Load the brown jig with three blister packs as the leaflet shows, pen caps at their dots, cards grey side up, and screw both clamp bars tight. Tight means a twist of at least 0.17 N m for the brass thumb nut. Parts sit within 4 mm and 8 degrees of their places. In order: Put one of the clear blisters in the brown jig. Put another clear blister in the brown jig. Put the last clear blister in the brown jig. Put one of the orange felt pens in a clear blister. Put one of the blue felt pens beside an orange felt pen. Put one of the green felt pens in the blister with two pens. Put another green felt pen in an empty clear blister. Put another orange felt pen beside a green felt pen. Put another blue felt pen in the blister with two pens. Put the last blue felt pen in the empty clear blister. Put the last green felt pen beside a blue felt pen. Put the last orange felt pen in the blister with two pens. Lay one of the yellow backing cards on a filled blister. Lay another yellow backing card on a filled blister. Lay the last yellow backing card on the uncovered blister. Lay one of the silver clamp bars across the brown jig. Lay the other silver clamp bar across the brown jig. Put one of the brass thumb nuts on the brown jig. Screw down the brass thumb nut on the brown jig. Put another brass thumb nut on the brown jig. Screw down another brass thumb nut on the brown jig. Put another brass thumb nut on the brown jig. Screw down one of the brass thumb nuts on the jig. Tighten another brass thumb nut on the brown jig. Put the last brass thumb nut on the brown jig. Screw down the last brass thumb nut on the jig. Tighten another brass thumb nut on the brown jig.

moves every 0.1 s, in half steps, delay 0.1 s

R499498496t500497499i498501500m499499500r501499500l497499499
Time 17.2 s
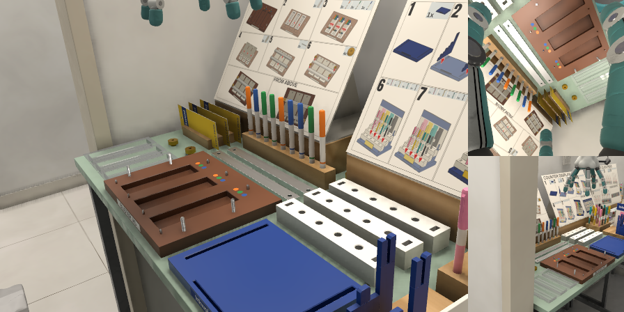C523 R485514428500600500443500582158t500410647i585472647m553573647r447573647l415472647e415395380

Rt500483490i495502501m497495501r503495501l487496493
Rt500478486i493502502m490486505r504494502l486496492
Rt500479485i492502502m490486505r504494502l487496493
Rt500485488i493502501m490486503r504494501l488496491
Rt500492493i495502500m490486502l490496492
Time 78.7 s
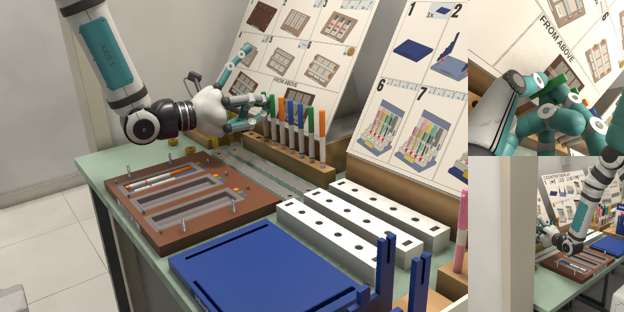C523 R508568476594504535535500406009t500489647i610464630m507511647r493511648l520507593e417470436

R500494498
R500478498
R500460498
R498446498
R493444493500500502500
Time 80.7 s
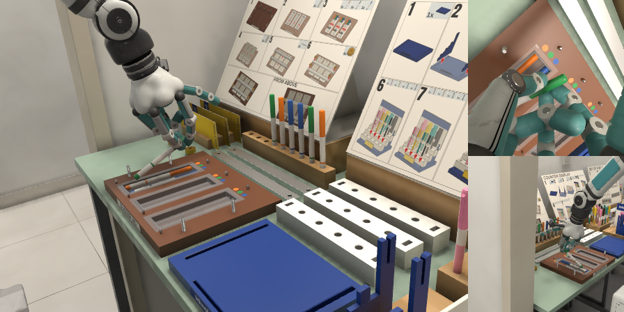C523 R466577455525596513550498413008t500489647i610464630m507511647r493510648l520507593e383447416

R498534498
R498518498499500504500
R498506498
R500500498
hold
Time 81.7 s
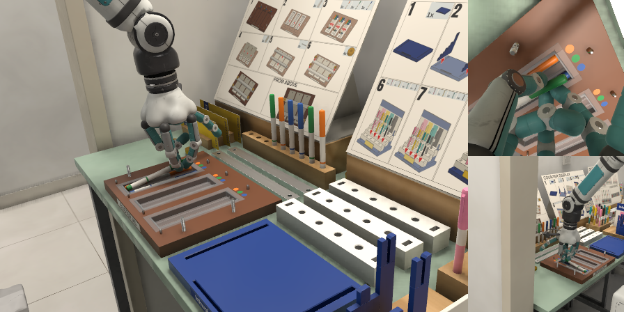C523 R465587454506600503553499415008t500489647i610464630m507511647r493510648l520507593e396452421

hold
R498500498
hold
hold
Rt500499500m501502500r499502500
Rt500490499m504506500r496506500
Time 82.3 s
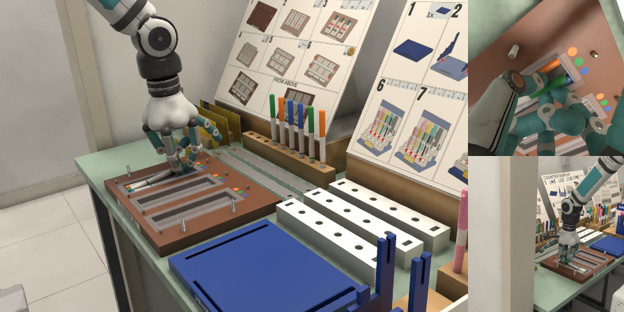C523 R465589454505600502553500415008t500489647i610464630m507511647r493510648l520507593e398453422

hold
Rt500490499m505506500r495505500
Rt500491500m503503500r497503500
Rm501500500
Rt500497501r500501500
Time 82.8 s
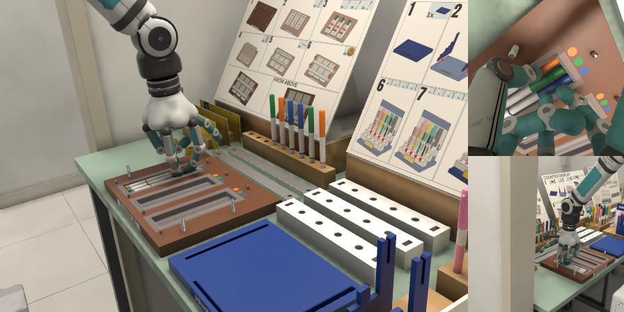C523 R465589454505600502553500415027t500477646i610464630m512517647r488516647l520507593e398453422

R500500498t500500501m499499500r501500501
Rt500502501
Rt500503501
Rt500503501r501499500
Rr500499500
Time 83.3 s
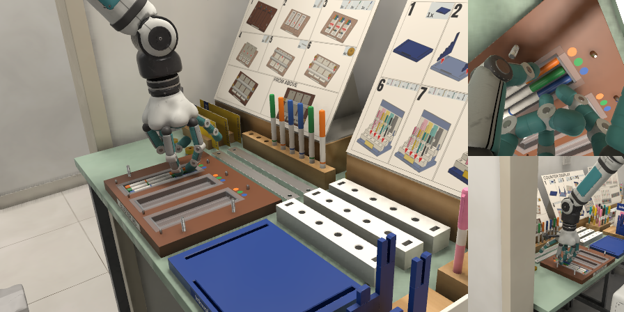C523 R465588455504600503553500415027t500476647i610464630m512516647r489516648l520507593e398453422

Rt500500499
Rt500498499
Rt500496498
Rt500494499r500500499
R500490498503500493500t500494500r500501499
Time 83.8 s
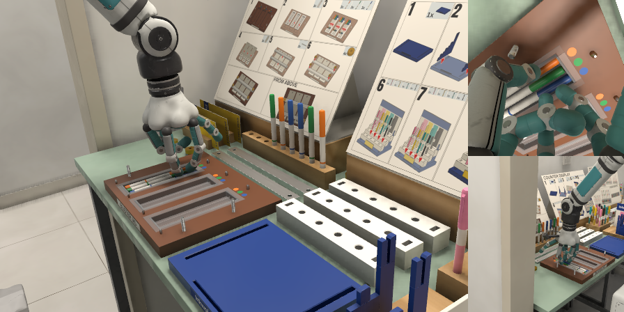C523 R465589454504600503553500415026t500476646i610464630m511516647r489515648l520507593e398453422

R500464500512504479500t500499501r499502499
R506446501519506465500t500503501
R517448503524508456500r499501500
R528460507527508452500t500503500
R541472512526510448500
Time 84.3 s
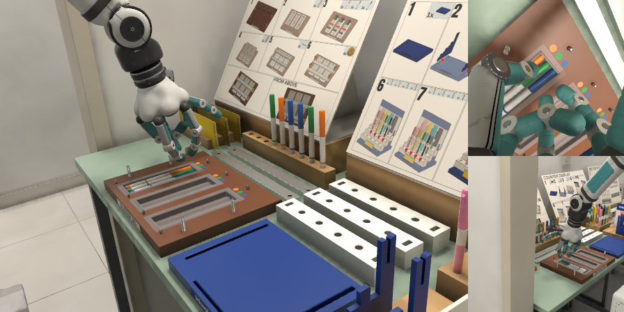C523 R468580455527595514549498413028t500474647i610464630m511516647r488516646l520507593e385448417

R550480514526510448500
R555482519526510448500
R559482518526510448500m501500500
R561484518526510446500
R561484520524508446500
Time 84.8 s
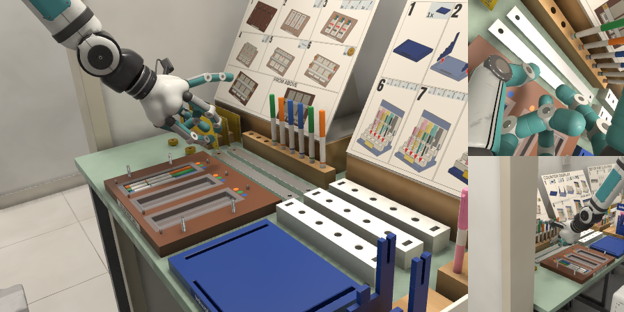C523 R482573460569567529540498408027t500475646i610464630m512516647r488516646l520507593e386448417

R561484520524508446500
R562486522523508444500
R562492522523508444500
R559496520519506451500
R557502517512504469500
